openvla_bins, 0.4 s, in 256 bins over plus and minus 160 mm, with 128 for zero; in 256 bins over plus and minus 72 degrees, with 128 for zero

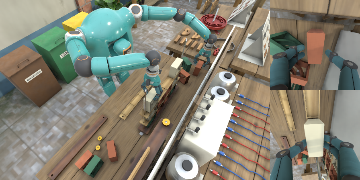R 90 27 863, 4 73 68, 83 36 -43, 38, tips 0 -28 145, 12 27 146, -12 27 146. L 556 -226 1334, -5 65 76, 84 43 -31, 55, tips 0 37 145, 12 -36 146, -12 -36 146. Base. Camera 1049, -3 -60 -80

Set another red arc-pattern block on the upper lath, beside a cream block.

129 128 132 131 127 130 47 128 128 128 128 128 128 128 128 128 128 133 133 128 128 128 114 128 128 128 128 128 128 128 128 128 128 128 128
